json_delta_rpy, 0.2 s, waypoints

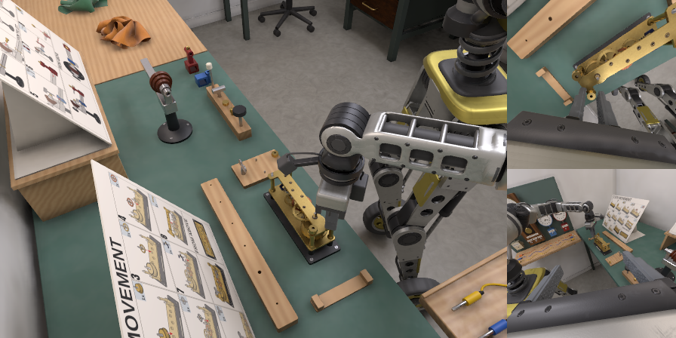R 411 -125 1196, -6 94 -35, 100 7 1, 110. L 383 396 945, 0 0 -100, -38 -93 0, 21. Base. Camera 505 815 1536, 2 -68 -73, -100 4 -6

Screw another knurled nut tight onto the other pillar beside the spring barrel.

{"right": {"position": {"x": 0.1, "y": 0.0, "z": 0.0}}, "left": {"rotation": {"roll": 0.0, "pitch": 0.0, "yaw": 26.0}}, "base": {"forward": -0.2, "left": 0.0, "turn_left": 0.0}}
